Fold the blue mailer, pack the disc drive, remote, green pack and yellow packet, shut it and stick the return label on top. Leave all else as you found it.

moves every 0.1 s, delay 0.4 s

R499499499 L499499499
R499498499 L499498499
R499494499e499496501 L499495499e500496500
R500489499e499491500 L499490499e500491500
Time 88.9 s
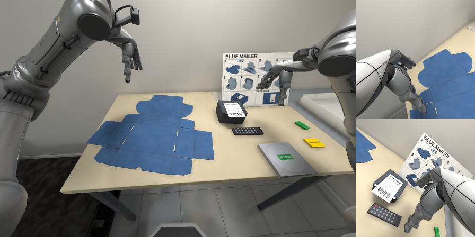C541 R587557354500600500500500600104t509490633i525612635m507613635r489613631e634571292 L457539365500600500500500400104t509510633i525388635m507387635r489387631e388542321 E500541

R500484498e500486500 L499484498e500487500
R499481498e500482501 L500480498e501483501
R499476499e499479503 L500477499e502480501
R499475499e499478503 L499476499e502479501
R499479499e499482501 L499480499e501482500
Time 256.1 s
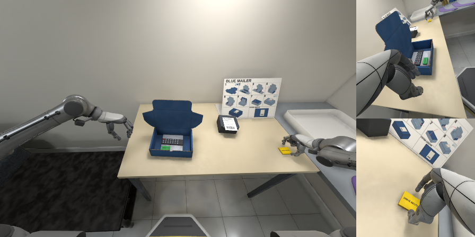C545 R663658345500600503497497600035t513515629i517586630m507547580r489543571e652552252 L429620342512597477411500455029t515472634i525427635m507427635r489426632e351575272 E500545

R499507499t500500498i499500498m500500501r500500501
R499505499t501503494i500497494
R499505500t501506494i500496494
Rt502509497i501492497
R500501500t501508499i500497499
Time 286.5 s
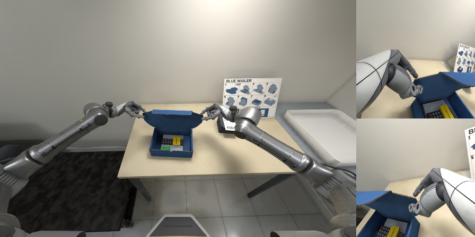C545 R533616373418557505506500600012t515531634i517570636m507547580r489544571e627605276 L448616378582557495494500400012t515469634i516430635m507453581r489457571e362596277 E500545

Rt501505500i500494500
Rt501504500i501494500 Lt500496500i500504500
Rt501504500i501494500 Lt501497500i501504500
Rt501504500i501494500 Lt501497500i501504500
Rt500504500i500494499 Lt500497500i500504500
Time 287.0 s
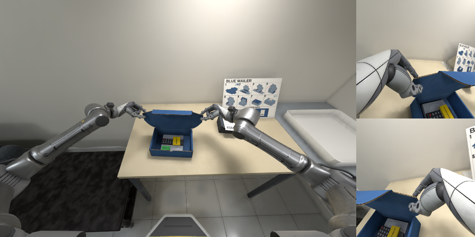C545 R532617373418557505506500600008t516533634i517568636m507547580r489544571e626605276 L449617378582557495494500400009t516467634i516431635m507453581r489457571e363596277 E500545

Rt500504500i500495499 Lt500497500i500504500
Rt500504500 Lt500497500i500504500
Rt500501500i500499500 Lt501496500i501505500
Rt500504498i501495498m500500499r500500499 Li501505500
Rt501508497i502491497m500500496r500500497 Lt501496501
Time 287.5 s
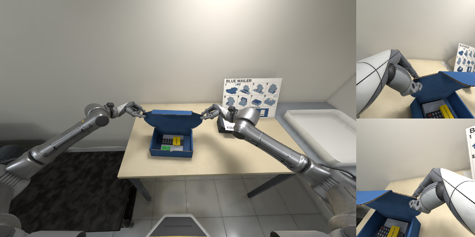C545 R532617373418557505506500600000t517540634i518559636m507547580r489544571e626605276 L449617378582557495494500400001t516462634i517437635m507453581r489457571e363596277 E500545

R500499498500502500500t501508497 L500499498500498500500t500499500i500503499
R499499495500509500500t500508497i501492497m500500497r500500497 L501500495500491500500t501494498i501506498m500500498r500499498
R499499491500515500500t501508498m500500497r500500497 L502500492500485500500t501492496i501509496m500500496r500500497
R499499490500518500500t501507498m500500497r500500497 L502499490500482500500t501492497r500500497
R497499490500519500500t500508498m500500497r500500497 L502499489500481500500t501491497i502509497m500500496r500500497
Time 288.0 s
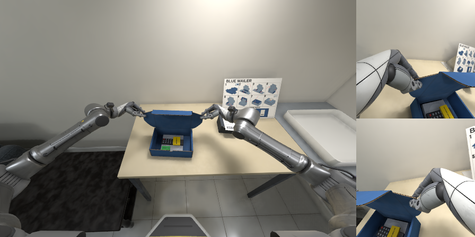C545 R533617373418557505506500600000t517541634i518557635m507547578r489544570e626605276 L449617378582557496495500400000t517459635i518442636m507453581r489457571e363596277 E500545

R496499490500519500500t500508497m500500497r500501497 L503499490501481500500t501491497m500500497r500500497
R496500490500518500500 L504499489501481500500t501491497m500500497r500500497
R494500489501518500500t500507498m500500497r500501497 L506499488500482499500t501492498i501510497m500500497r500499497
R492500487501518500500 L507499487500482499500
R490499487500518501500t500506498m500501497r500501498e460522495 L509499487501482500500t501493498m500500497r500499497e537529492
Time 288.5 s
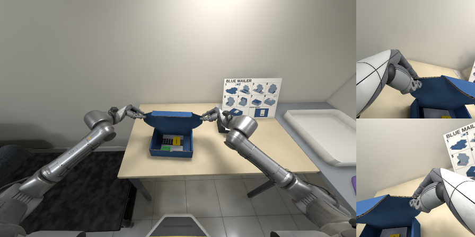C545 R532617371423558526532500595000t517542634i518556635m507547573r489544565e615621269 L449617376580558516520499402000t517458634i518443635m507453576r489457568e369611268 E500545

R488499487500516501500 L511499487500484500500e537525494
R486500488500514500500 L514499487500486500500m500500497r500499497e535522496
R485500489500511500500t500504499r500501499 L515499487500489500500e532518497
R485500490500507500500 L515499488500493500500e525513499
R486499491500503500500t500502500i501493498 L513499490500496500500t500496499i501508497m500499499
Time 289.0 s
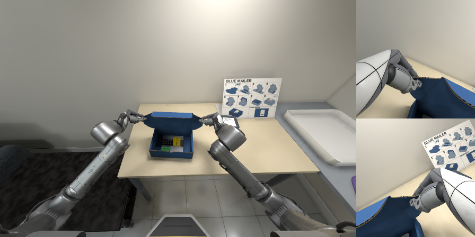C545 R531616366436557551562500579000t517543634i518558636m507548569r489545561e595636263 L450617371570557543553500415000t517457634i518442636m507453572r489455564e387630260 E500545

R488500493t500501500i500498500r500499501 L511499492500500500500t500499500i500502499m500500501
R490500495500498500500i500500499 L509499494500503500500t500501500i501500500r500500501
R492500495500496500500t500499499i500500499 L507500495500504500500t500501500i501500500
R493500495500495500500t500501499i500497499 L506500494500505500500
R492500494500494500500i500498500 L507499494500506500500
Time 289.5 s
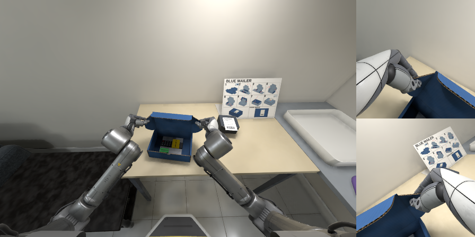C545 R525616361446557561575500566000t517544634i517560636m507548568r489546560e581641262 L455617365561557555567500426000t517456634i518441637m507452569r489454561e401638258 E500545

R491500494500492500500t499497500i500501499 L508499494500508499500t500502500i500503499
R490501495500490500500t499492501i500505499m500499502r500500502 L509500494500510499500t499505500i500501498m500500501r500501501
R489501496499489501500t499496501i500500498m500498504r500499503 L511500494500511500500t500502499i501507497m500500502r500501503
R488501497499488501500t499495501i500502499m500498505r500499503e516493504 L511500495500512500500t500503499i501507496m500500502r500501504
R488502498500489500500t499493500i500503498m500498507r500499505e515493504 L510500496500511499500t499505499i501508495m500500502r500501505
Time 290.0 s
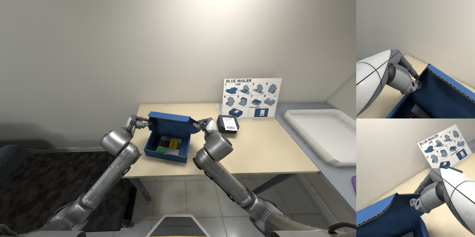C545 R521616358442557557570499572000t518544633i517563637m507549568r489545561e581641261 L458616362565558550561500421000t517459634i517433638m507453570r489454562e399637257 E500545

R492503498500493500500t498490500i500506498m500498508r500499505e508497502 L506500498500507500500t499508499i502504495m500500502r500501505
R496503499i500506498m499501511r500499505e503500500 L502499499500503500500t499507500i500496497m500500502r500501505
Ri499504500m499502510r500500503e500501499 Lt500503500i500495499m499500502
Ri500500501m499503510r500500502 Lt500499501i499496501m499500502
Rm500503508 L500500500i499497502m500500502
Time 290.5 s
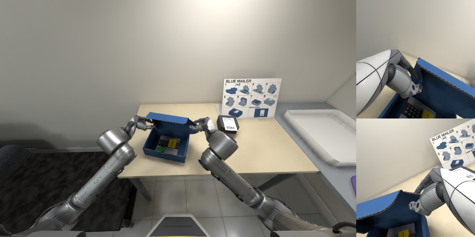C545 R517616357433558546556499583008t516534634i517570635m507546572r489544566e588639262 L463617360573557538547500411008t516468634i517434634m507453572r489456567e392634257 E500545

Ri500496501r500500501 Lt500499500i499497502m500500502
R498506501499499502500 L498500500i500498502m500500502
R509505500499497502500i500494500 L487499501500503500500m500500502r500500501
R522504499499494501500t500499501i500496500m501501502 L476497502500506501500t500502500i500498501m500500502e464478496
R531502500499490500500 L469496503500509501500i500498501m500500502
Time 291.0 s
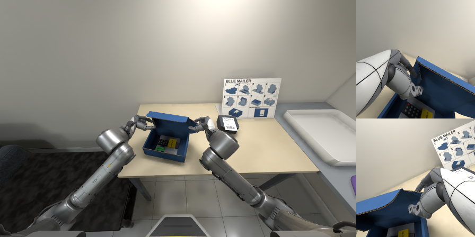C545 R517615357433558546555498583018t515528634i517577635m506547583r489543571e589638263 L463617360573557537545500411015t515472635i516428633m507453575r489457571e391633258 E500545

R533498502499487500500t500499500e555471494 L469495505500512502500i500500501m500500502
R531495506500485499500i500500499m500500498e557462501 L472495509500515502500i500501500m500499502
R526495511500483498500t500501500m500499498 L476495514501517502500t500502500i500499500
R518496518500481498500t500497500i500505500m500499497 L484496519501518503500t500503500
R509496523500481498500 L494496523500518503500
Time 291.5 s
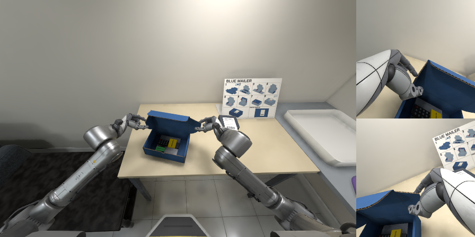C545 R527616356429559537546499589017t515527635i516573636m507549585r489544571e601634260 L453616360576558529535500406018t515473634i516424636m507454578r489457572e379625255 E500545

R505496524500482498500m500499497 L498496525500518503500
R503497523500482497500 L500496524500518503500t500501500i500499500
R498497520500481497500t500498500i500502500 L504497520500518503500t500502500i500498500e503469540
R493497516500481498500 L510497515500518503500
R488497513500482498500 L516498510501519503500
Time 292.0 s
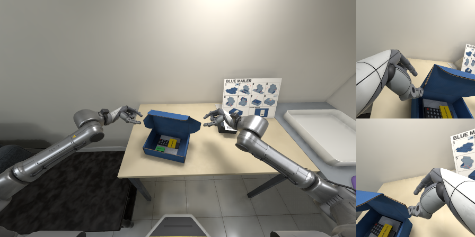C545 R536615364423562512514498599021t514525634i517577636m507548582r489544571e626611266 L444615369578562504503502400022t514476634i516423636m507453580r489457572e358597265 E500545

R484498510500482497500 L518499507501519503500t500501500
R482499509500482497500t500498500i500502500 L520499506500518503500t500502500i500498500
R483499508501483497500 L519499506500517503500
R489498504501489498500 L512499503500511502500
hold
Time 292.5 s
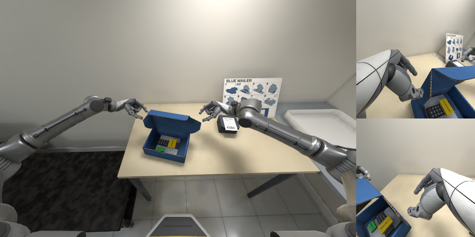C545 R532614372426565485480499598024t514523634i517579636m507547580r489544571e632588284 L449614377572565478469502405025t514477634i517421636m507453580r489457572e360583285 E500545

hold
hold
hold
hold
R499500500
